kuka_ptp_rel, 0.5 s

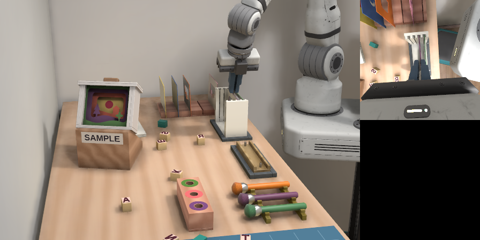R joints -48 3 132 -21 57 134, 320 187 937, 11 -33 -94, -95 -31 -1, 5. Torso joints 414. Camera 249 1658 1364, 15 -93 -34, -99 -15 -1

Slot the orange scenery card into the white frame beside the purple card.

PTP_REL {A1 15.50, A2 -0.49, A3 -2.55, A4 -2.89, A5 -1.73, A6 -13.98}
GRIP(24.4)
